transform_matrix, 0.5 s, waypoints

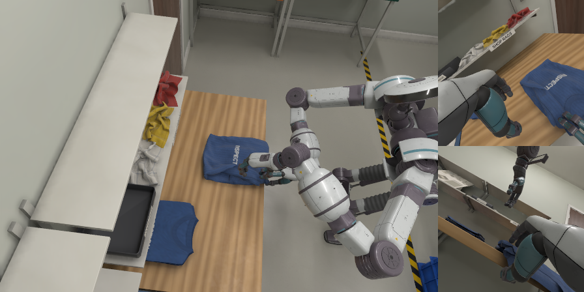R 669 175 791, 88 14 -46, 46 7 89, 68, tips 22 14 153, 30 102 155, 6 102 154. L 748 282 1007, 0 0 -100, -99 15 -1, 70, tips 21 -13 153, 30 -103 155, 5 -103 155. Base. Camera 905 1023 2194, 1 -59 -81, -99 -11 7
right matrix: -0.151 0.459 0.875 0.669 0.988 0.067 0.136 0.175 0.004 0.886 -0.464 0.791; gripper: 0.068; thumb: 0.022 0.014 0.153; index: 0.030 0.102 0.155; middle: 0.006 0.102 0.154
left matrix: -0.155 -0.988 0.005 0.748 -0.988 0.155 -0.004 0.282 0.003 -0.005 -1.000 1.007; gripper: 0.070; thumb: 0.021 -0.013 0.153; index: 0.030 -0.103 0.155; middle: 0.005 -0.103 0.155
base: 0.000 0.000 0.000

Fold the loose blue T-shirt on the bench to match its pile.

right matrix: -0.152 0.459 0.875 0.667 0.988 0.067 0.136 0.174 0.003 0.886 -0.464 0.793; gripper: 0.053; thumb: 0.022 0.021 0.153; index: 0.030 0.094 0.155; middle: 0.006 0.094 0.154
left gripper: 0.071; index: 0.030 -0.104 0.155
